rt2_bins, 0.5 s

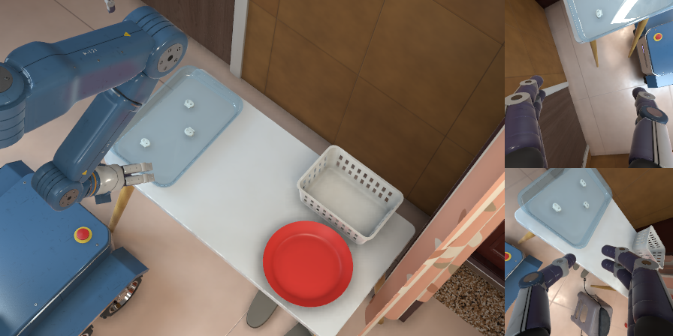R 301 -263 145, 69 -12 -71, 47 -67 57, 37, tips 0 -28 146, 12 26 147, -12 26 147. L 628 35 208, 9 -30 -95, -92 33 -19, 126, tips 0 75 145, 12 -74 147, -12 -74 147. Camera -133 -810 1541, 39 24 -89, 63 -77 7

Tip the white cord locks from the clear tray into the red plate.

0 122 158 115 92 133 190 180 128 128 128 128 128 128 128 128 128 128 128 128 128 128 128 0 128 128 128 128 128 128 128 128 128
